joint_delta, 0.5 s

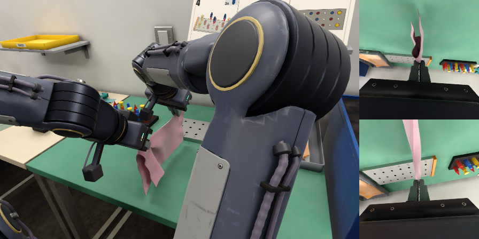R joints -22 31 23 89 -56 55 67, 536 26 144, 57 10 -81, 0 99 12, 2. L joints -112 11 -60 122 -48 50 77, 362 29 143, 67 0 -74, 0 100 0, 2. Torso joints 391. Base. Camera 15 -252 451, 77 40 -49, 43 -90 -7

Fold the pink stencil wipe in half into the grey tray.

R520488510490526487479498 L511502506474514512475498 B500500500
